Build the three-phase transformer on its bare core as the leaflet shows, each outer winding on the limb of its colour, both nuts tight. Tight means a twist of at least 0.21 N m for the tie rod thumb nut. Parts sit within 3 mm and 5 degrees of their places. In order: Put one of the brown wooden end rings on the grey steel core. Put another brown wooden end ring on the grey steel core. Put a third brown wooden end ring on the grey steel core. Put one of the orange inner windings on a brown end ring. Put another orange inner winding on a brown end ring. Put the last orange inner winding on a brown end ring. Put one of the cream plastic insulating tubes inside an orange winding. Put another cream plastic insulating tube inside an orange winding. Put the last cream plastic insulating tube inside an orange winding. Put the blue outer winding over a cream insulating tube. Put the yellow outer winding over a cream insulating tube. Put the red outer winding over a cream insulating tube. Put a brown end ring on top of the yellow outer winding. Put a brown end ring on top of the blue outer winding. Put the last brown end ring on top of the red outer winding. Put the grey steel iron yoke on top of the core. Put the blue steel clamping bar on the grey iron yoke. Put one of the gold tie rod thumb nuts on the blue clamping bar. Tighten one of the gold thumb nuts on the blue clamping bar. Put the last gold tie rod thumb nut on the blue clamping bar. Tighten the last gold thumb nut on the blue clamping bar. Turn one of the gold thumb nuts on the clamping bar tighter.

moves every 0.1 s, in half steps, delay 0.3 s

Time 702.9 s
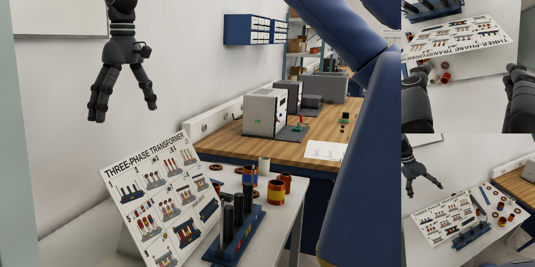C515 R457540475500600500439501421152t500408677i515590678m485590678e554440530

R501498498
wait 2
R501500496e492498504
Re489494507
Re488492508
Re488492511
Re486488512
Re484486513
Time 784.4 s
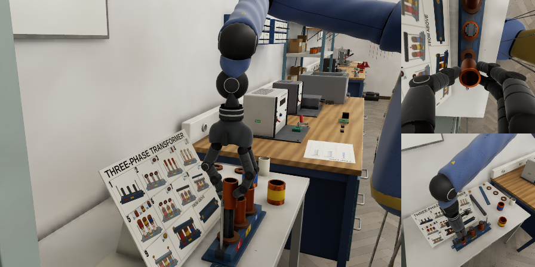C515 R522588465500600500592500460029t500475675i515526677m485526678e550462561

R500504497
R501506496
R503506497
R501502499
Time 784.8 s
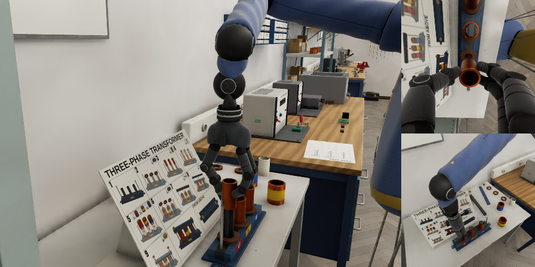C515 R521588466502600500591498459029t500475675i515526677m485526678e550462561

hold
hold
hold
R501514496
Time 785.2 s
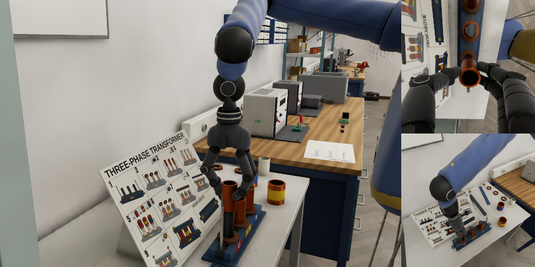C515 R522590466502600500591498459029t500475675i515526677m485526678e550463561

R501534496
R501550499
R501552499
R501556499
R503552497
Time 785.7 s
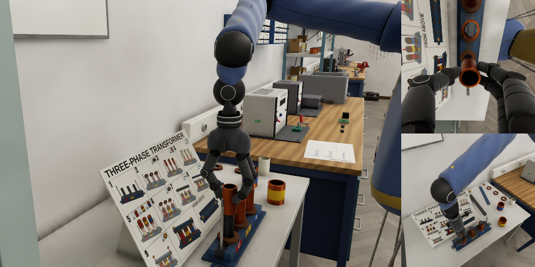C515 R522593466502600500591498459029t500475675i515526677m485526678e549466560

R503542497e493530496
R503528497
R500512497
hold
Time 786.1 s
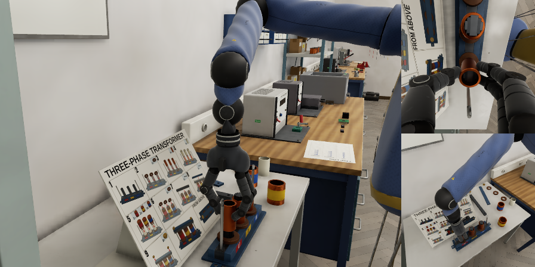C515 R522605466502600500591498459029t500475675i515526677m485526678e547475560

hold
hold
R501500499t500510497i500491498m500491498
Rt500499500i500499500m500499500
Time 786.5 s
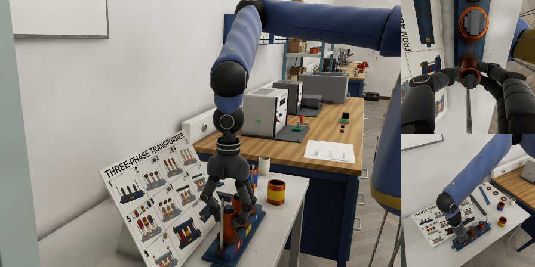C515 R522609466502600500591498459029t500475675i515526677m485526678e546477559

Rt500499500i500501500m500501500
R500500497t500498500i500503500m500503500
Rt500497500i500504500m500504500
Rt500492500i500508500m500508500
Rt500490500i500509500m500509500
Rt500492501i500506500m500506500
Ri500503500
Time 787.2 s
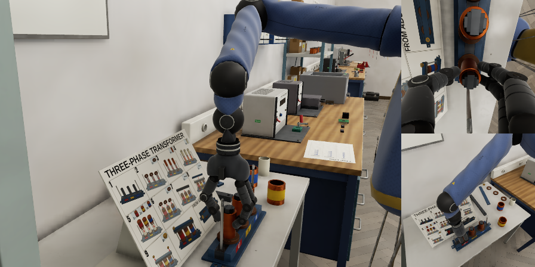C515 R522609466502600500591498459034t500472676i515528678m485529678e546477559

hold
hold
hold
R503484497
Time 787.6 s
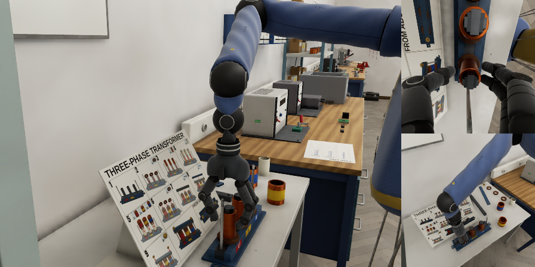C515 R522609466502600500591498459053t500461677i515537678m485537678e546477559

R503458497
R499426499
R496402499
R492390506e529418513
R484386518501504499500
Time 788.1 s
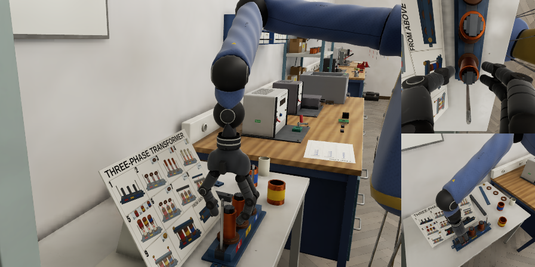C515 R522606466502600500591498459053t500461677i515537678m485537678e547475560

R471392533501508499500
R459402546500510500500
R450414559500512500500e549426523
R443424567500514500500e549414511
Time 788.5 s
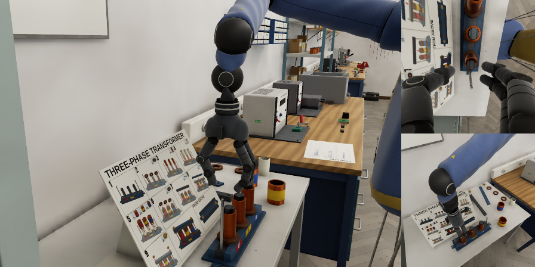C515 R520585468501600500591499459053t500461677i515537678m485537678e552459562

R439434571501516499500e543434512
R436446577501516499500e534468519
R432458582501516501500e527486521
R430466585501518501500e519490517
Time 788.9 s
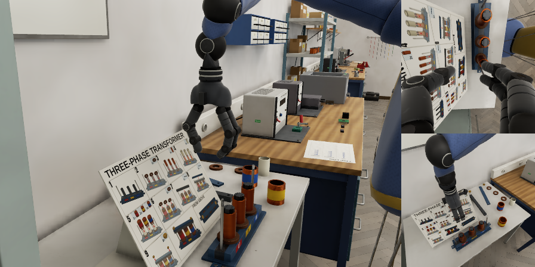C515 R510566480501600500587499451053t500461677i515537678m485537678e562443567

R430474587501520501500
R430480585501518501500
R430488585503518503500
R427496588503518503500
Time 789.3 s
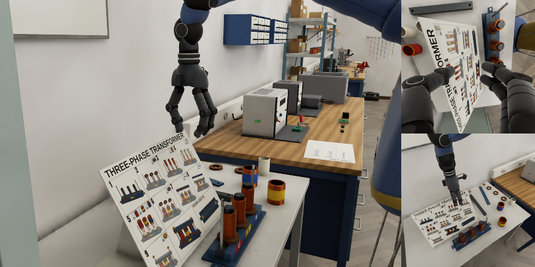C515 R496557497502600499580498441053t500461677i515537678m485537678e568438571

R428504589503518503500e489516498
R428512586501518501500e481522494
R430520585503518503500e475530491
R431530583503518503500e471540490
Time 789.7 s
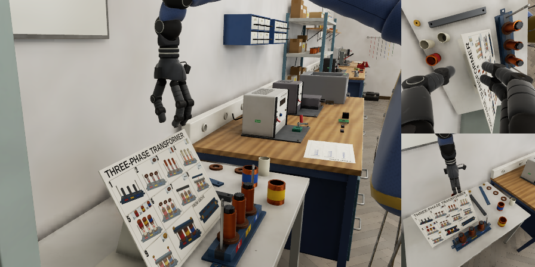C515 R481554516502600499572498430053t500461677i515537678m485537678e569440573

R432540582503518503500e468544488
R436548577503518503500
R442560571503516503500
R447574565503514503500
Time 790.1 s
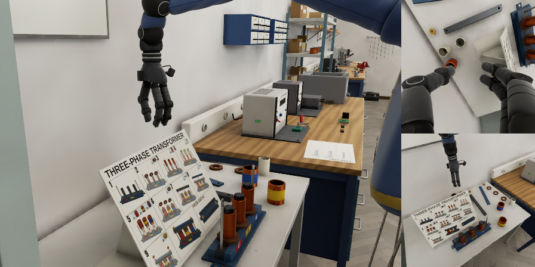C515 R464559536501600499561498421053t500461677i515537678m485537678e565445571

R454586555503512503500
R463598542503508503500
R476606527503506503500
R488612513
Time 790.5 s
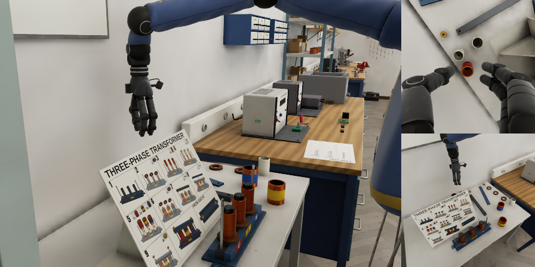C515 R452573552501600499551498414053t500461677i515537678m485537678e558456568

R497602500
R500580494
R503550494
R501520496
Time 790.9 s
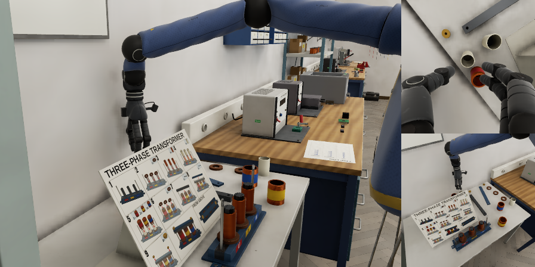C515 R447592558501600499548499412053t500461677i515537678m485537678e551472566

hold
hold
R501504499
R501516499
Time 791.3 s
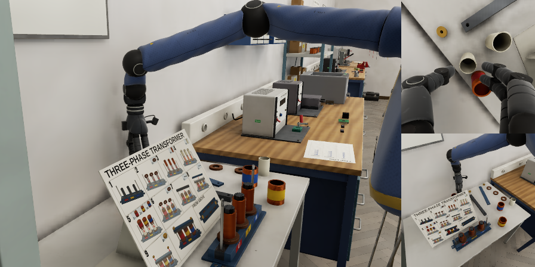C515 R446604558500600500548500412053t500461677i515537678m485537678e550480567

R501542499
R500562497
R500564497
R501548499
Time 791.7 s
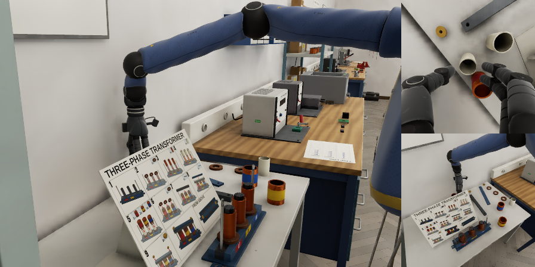C515 R447606558500600500548500412053t500461677i515537678m485537678e550481567

R503522497
hold
R501496496
hold
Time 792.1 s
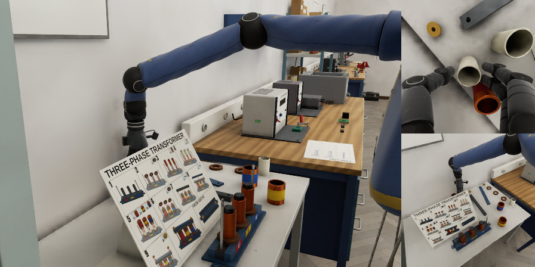C515 R446619558500600500548500412053t500461677i515537678m485537678e548490565

Rt500505500i500496500m500496500
Rt500511500i500489500m500489500
Rt500508498i500495499m500494499
Rt500503500i500498500m500498500
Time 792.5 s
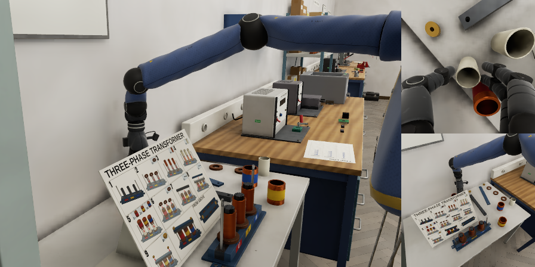C515 R446619558500600500548500412053t500461677i515537678m485537678e548490566

Rt500504499i500497499m500497499
Rt500515496i500488497m500488497
Rt500525491i500480494m500480494
Rt500529489i500477493m500477493
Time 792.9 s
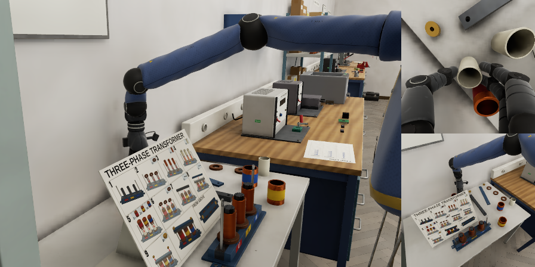C515 R446619558500600500548500412040t500469676i515532678m485531678e548490566

R501492499t500526490i500479494m500479494
R501470499t500525490
R504444498t500524491i500481494m500481494
R518416498t500523492i500482495
R537404501500496500500t500522492m500482495
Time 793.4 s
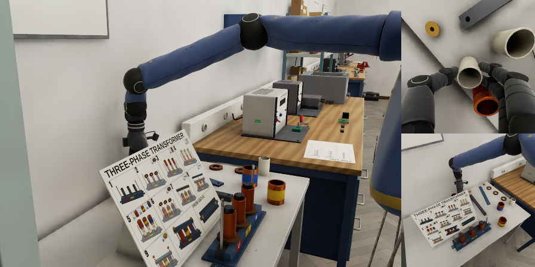C515 R446619558500600500548500412035t500471676i515529677m485529678e549490566

R561408504500492500500t500521492i500483495m500483495
R584422505499490499500t500521493e560436559
R598438502499488499500e569440561
R605446497499488499500
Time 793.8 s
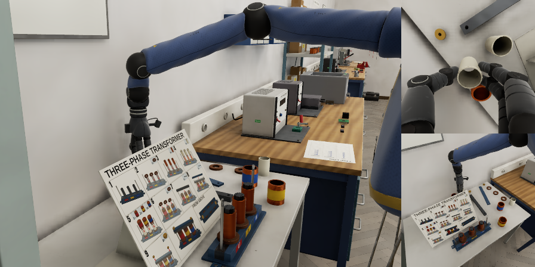C515 R450604558499600500549501413036t500471676i515530677m485529678e554479571

R608458490498486496500
R611462484498484496500t500520493i500484495m500484495
R609468477500484497500
R610472467499484499500e569470543
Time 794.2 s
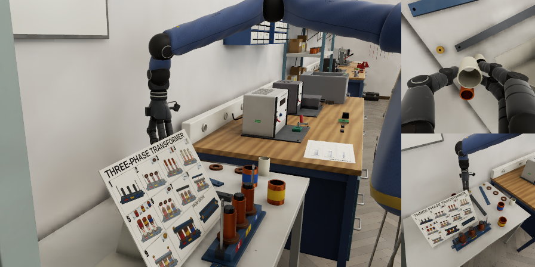C515 R469590559498600501556502417036t500471676i515530677m485529678e569465585

R607476456497482497500
R602480446498482496500
R597484434498480496500
R589488421498480496500e525486511
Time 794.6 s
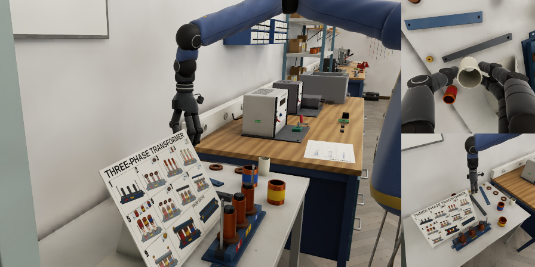C515 R492584555498600501565502424036t500471676i515530677m485529678e586457596

R579490412499480499500e510486501
R568492403499480499500e494490492
R558496393498482496500e475496483
R548498390500482497500e462498474
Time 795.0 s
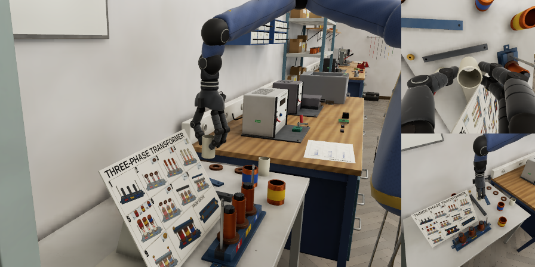C515 R512581543499600500575501434036t500471676i515530677m485529678e594453601

R538502386499482499500e451498464
R530504382499484499500
R522504383499486499500
R516506383499486499500
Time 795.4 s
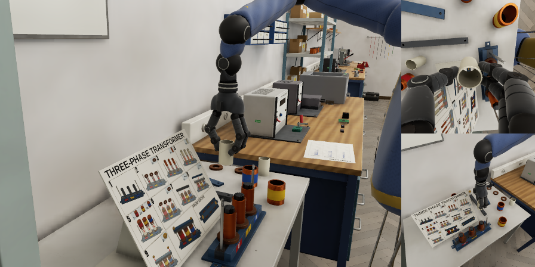C515 R524580526499600501582501443036t500471676i515530677m485529678e590450597

R509510385499486499500
R505518392499486499500e427514435
R503532430
R504542469
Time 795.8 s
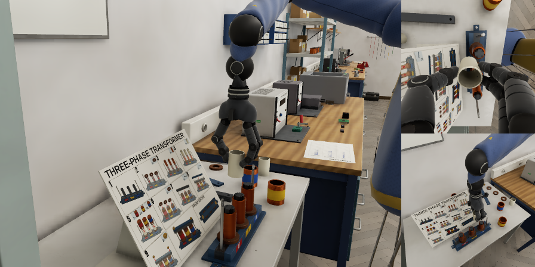C515 R530581499499600501589501454036t500471676i515530677m485529678e576450586

R503530494
hold
hold
hold
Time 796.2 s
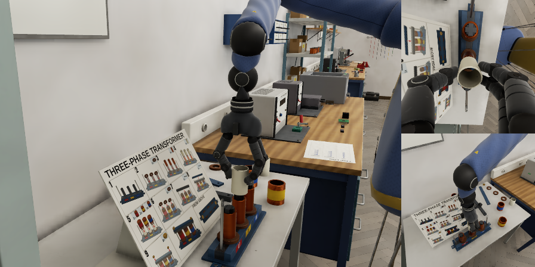C515 R531588484500600501591500459036t500471676i515530677m485529678e564455575

hold
hold
R500502500
R499506501500500497500
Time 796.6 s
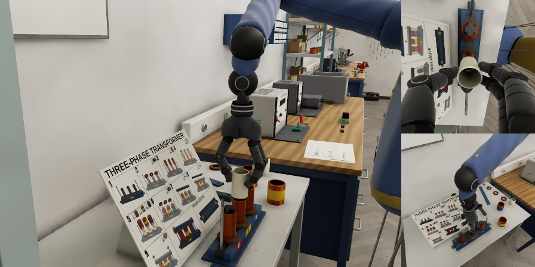C515 R531589485500600500591500459036t500471676i515530677m485529678e563456576

R499508499
R500508497
R500508497
R500508497
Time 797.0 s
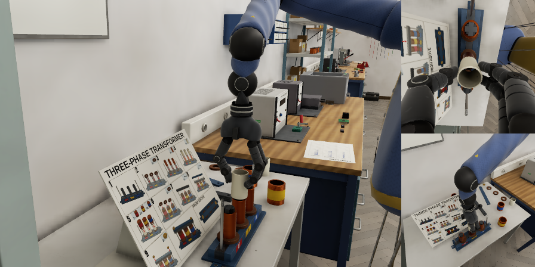C515 R530590485501600500591499459036t500471676i515530677m485529678e563457576

R500506497
hold
hold
hold
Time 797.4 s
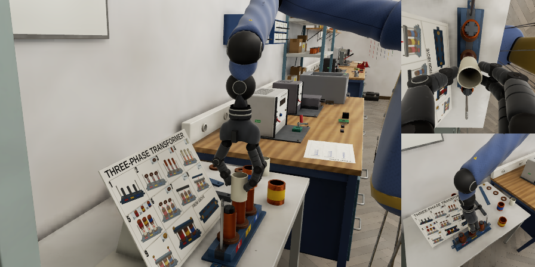C515 R530592485501600500591499459036t500471676i515530677m485529678e563459576

R503522497
R503546497
R503564497e484548499
R500564497e484546497
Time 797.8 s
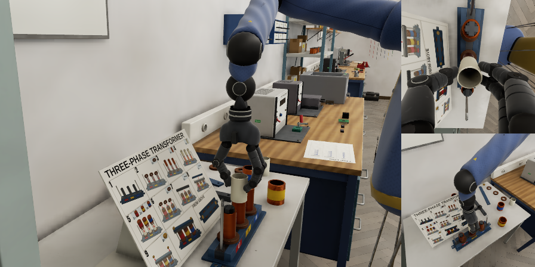C515 R530593485501600500591499459036t500471676i515530677m485529678e562459576

R501554499
R501538499
R503518497
R503504497
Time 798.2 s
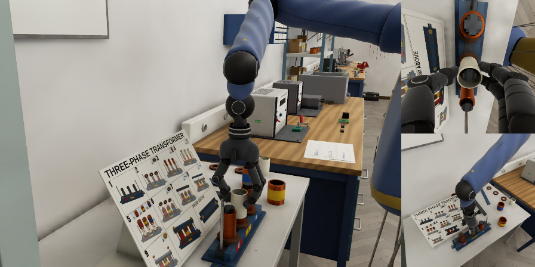C515 R530606485502600500591498459036t500471676i515530677m485529678e559467575

hold
hold
R500498497
hold
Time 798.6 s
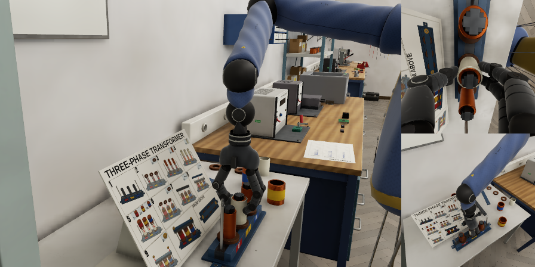C515 R530609485501600500591499459036t500471676i515529677m485529678e558471575

Ri500483495m500483495
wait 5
Rt500514496i500488497m500488497
Rt500504499i500496499m500496499
R501502496t500499500i500501500m500501500
Rt500498500i500502500m500502500
Rt500497500i500503500m500503500
Rt500496500i500504500m500504500
Rt500493500i500506500m500506500
Ri500504500
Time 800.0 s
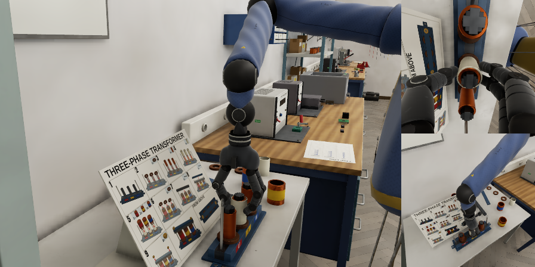C515 R530609485501600500591499459040t500469676i515531678m485531678e558472575

hold
hold
hold
hold
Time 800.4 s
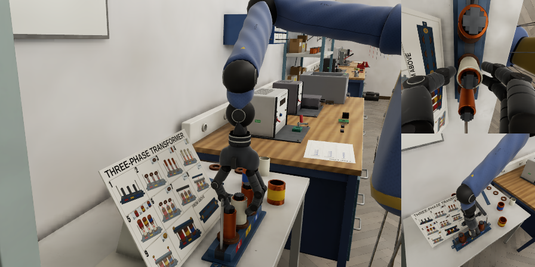C515 R530610485501600500591499459050t500463676i515536678m485535678e558472575

R501492499
R501470499
R500446497
R500418497
R503406505e533430511
R515420535
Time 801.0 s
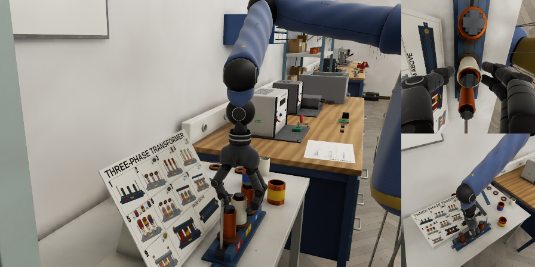C515 R531609485501600500591499459054t500461676i515537678m485537678e559470575

R526450564
R539478588
R545494597e588494576
R549502595e589496572
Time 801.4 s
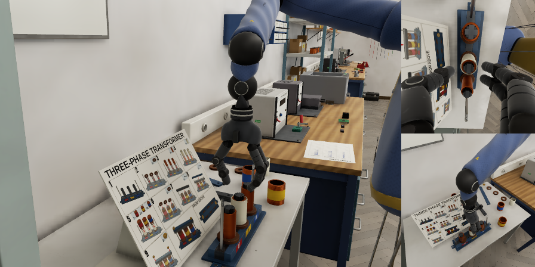C515 R532591488501600500591499459054t500461676i515537678m485537678e566457578

R550502591
R555506589
R555508592
R556508593e608512565
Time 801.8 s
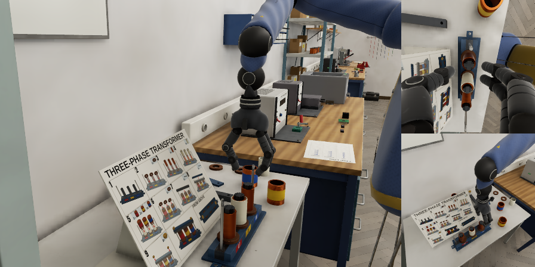C515 R540588508501600499591499459054t500461676i515537678m485537678e584455594

R555508592e608510556
R552510592e612510552
R552512592e613516548
R549510595501500501500e616522542
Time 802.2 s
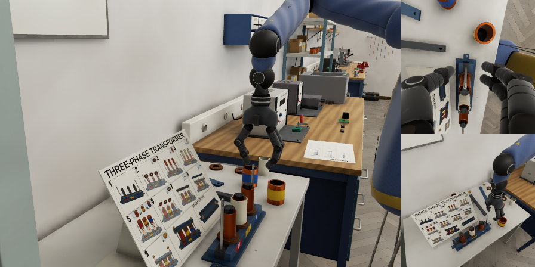C515 R551590527501600499591499459054t500461676i515537678m485537678e605457608

R545512597e617522537
R539514597e608524529
R534514600e602524524
R528514600503500500500e593522519
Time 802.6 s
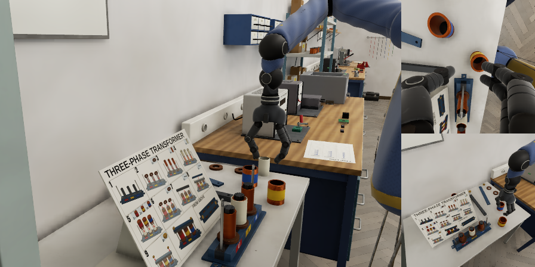C515 R562593547500600499591499459054t500461676i515537678m485537678e628460618

R521516602e582524514
R513516603e577544516
R504516603e567554515
R497520602e546540509
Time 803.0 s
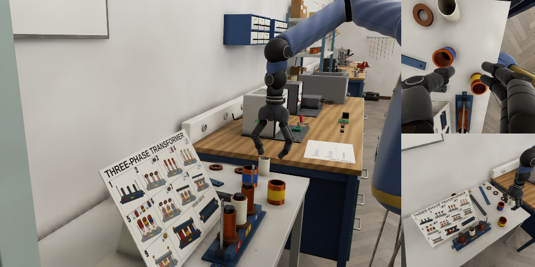C515 R569596566500600499591499459054t500461676i515537678m485537678e650464623

R491520597
R488518573
R490514547
R494508522
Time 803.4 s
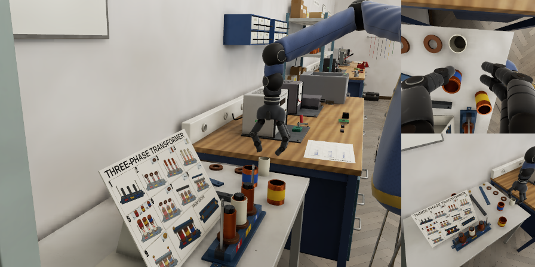C515 R571600588500600499591499459054t500461676i515537678m485537678e663472626

hold
hold
hold
hold
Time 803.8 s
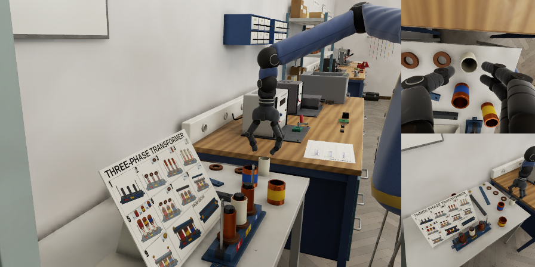C515 R568604603501600499591499459054t500461676i515537678m485537678e664474626

hold
R498496496
hold
hold
R501498496
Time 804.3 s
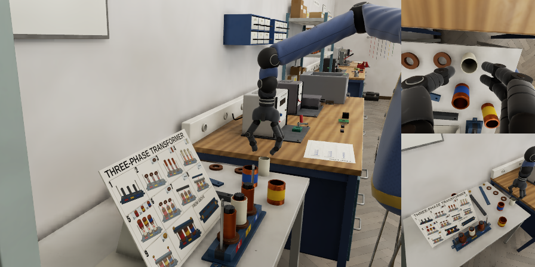C515 R568604603500600500591500459054t500461676i515537678m485537678e664474626

R503504497
R504516496
R503540497e505542507
R503562497e500560508
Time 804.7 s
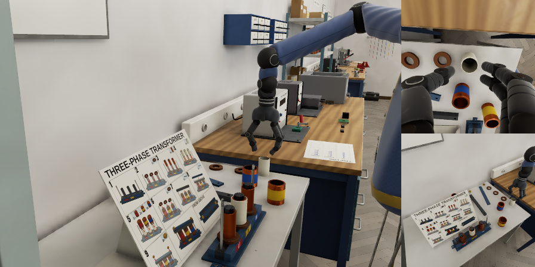C515 R568604603500600500591500459054t500461676i515537678m485537678e664474626

R504564498
R501548499501500501500
R500522497
R501504496
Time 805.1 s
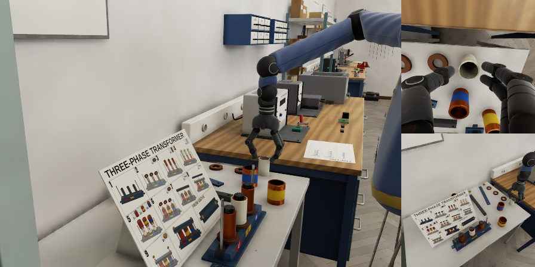C515 R569614603501600499591499459054t500461676i515537678m485537678e663481627

hold
hold
Rt500504500i500497500m500496500
Rt500512500i500489500m500489500
